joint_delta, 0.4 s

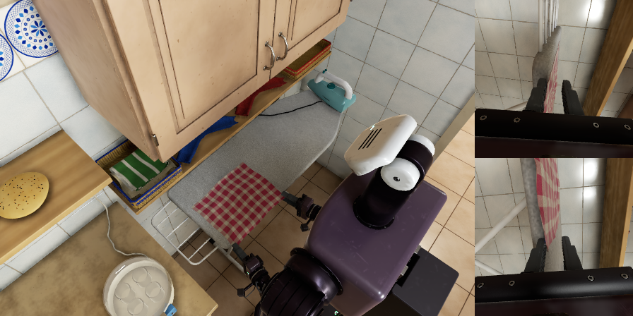R joints -14 31 -58 68 62 20 -41, 377 -233 892, 99 10 -11, 11 1 99, 24. L joints -5 16 -74 61 68 14 -49, 375 74 892, 98 -17 -10, 10 -2 99, 24. Torso joints 944. Base. Camera 41 399 2140, 40 -42 -81, -74 -68 -2

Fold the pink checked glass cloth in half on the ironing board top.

R497508498515501494495500 L498508497516502496494500 B500500500
